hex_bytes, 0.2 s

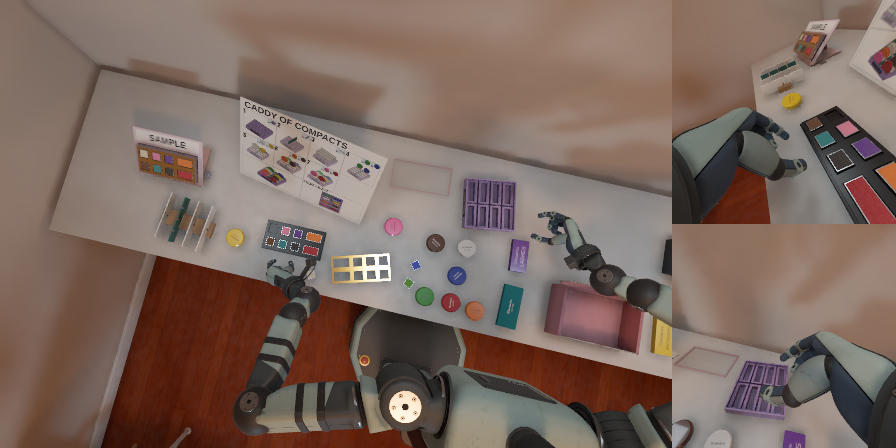R 519 1003 119, -62 75 24, 37 1 93, 28, tips 13 11 104, 13 68 105, 5 36 63, -8 34 55. L -167 1170 30, 4 90 44, 99 1 -11, 22, tips 12 -15 105, 12 -63 105, 5 -36 62, -8 -34 55. Base. Camera 1239, -1 99 12, 100 1 0

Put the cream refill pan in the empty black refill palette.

800800800800800800A588008008008008008008008008008008008007EA8247E680E8157E6B7D8008008008007F4800800800800800800800800800800
